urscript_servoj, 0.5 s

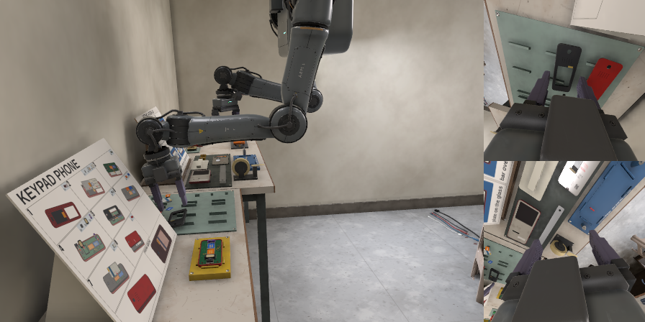R joints -21 11 -9 136 16 -114 42, 284 -242 975, 0 0 -100, -71 -71 0, 94. L joints 8 3 -4 87 15 -107 80, 439 263 859, -19 0 -98, 98 3 -19, 55. Torso joints 630. Base. Camera 265 1272 1213, -2 -97 -24, -100 3 -5
servoj([-0.3687, 0.1845, -0.1511, 2.3714, 0.2783, -1.9910, 0.7401]) # right
rq_move(0) # right
servoj([0.1412, 0.0583, -0.0671, 1.5215, 0.2542, -1.8615, 1.3975]) # left
rq_move(105) # left
set_torso([0.630])
set_base([0.000, 0.000, 0.0000])

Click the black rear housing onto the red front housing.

servoj([0.1366, 0.0494, -0.0601, 1.4820, 0.2556, -1.8174, 1.3898]) # left
